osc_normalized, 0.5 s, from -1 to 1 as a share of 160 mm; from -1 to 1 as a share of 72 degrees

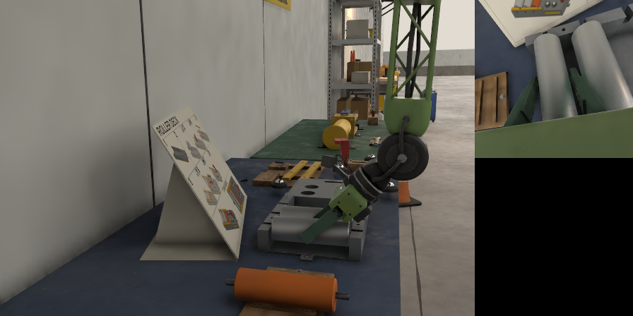R 806 -114 35, 55 -47 -69, -65 -76 0, 56. Base. Camera 1278 673 384, -37 -90 -21, -92 39 -3

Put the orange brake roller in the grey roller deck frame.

[0.099, 0.153, 0.306, -0.009, 0.003, 0.000, -0.26, 0.000, 0.000, 0.000]
